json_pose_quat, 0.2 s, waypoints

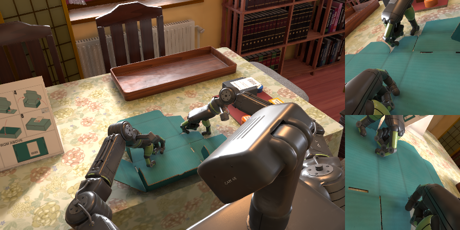R 594 -275 752, 8 9 -99, 62 77 12, 30, tips 14 15 107, 16 78 108, 6 44 75, -10 41 66, -21 39 60. L 560 -82 752, -23 -13 -96, -50 86 1, 29, tips 16 -16 107, 16 -77 107, 6 -44 74, -10 -40 66, -21 -39 59. Base. Camera -176 300 1544, 69 -43 -58, -55 -83 -5
{"right": {"position": [0.594, -0.275, 0.752], "rotation": [0.025, 0.332, 0.941, 0.055], "gripper": 0.030, "thumb": [0.014, 0.015, 0.107], "index": [0.016, 0.078, 0.108], "middle": [0.006, 0.044, 0.075], "ring": [-0.010, 0.041, 0.066], "little": [-0.021, 0.039, 0.060]}, "left": {"position": [0.560, -0.082, 0.752], "rotation": [0.129, 0.258, -0.957, 0.032], "gripper": 0.029, "thumb": [0.016, -0.016, 0.107], "index": [0.016, -0.077, 0.107], "middle": [0.006, -0.044, 0.074], "ring": [-0.010, -0.040, 0.066], "little": [-0.021, -0.039, 0.059]}, "base": [0.000, 0.000, 0.000]}

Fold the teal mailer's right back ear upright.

{"right": {"position": [0.595, -0.270, 0.754], "rotation": [0.023, 0.331, 0.942, 0.058], "gripper": 0.029, "thumb": [0.017, 0.017, 0.107], "ring": [-0.010, 0.041, 0.065], "little": [-0.021, 0.040, 0.060]}, "left": {"position": [0.560, -0.082, 0.736], "rotation": [0.130, 0.256, -0.957, 0.035], "thumb": [0.010, -0.016, 0.108], "index": [0.016, -0.078, 0.107], "middle": [0.006, -0.043, 0.073]}, "base": [0.000, 0.000, 0.001]}
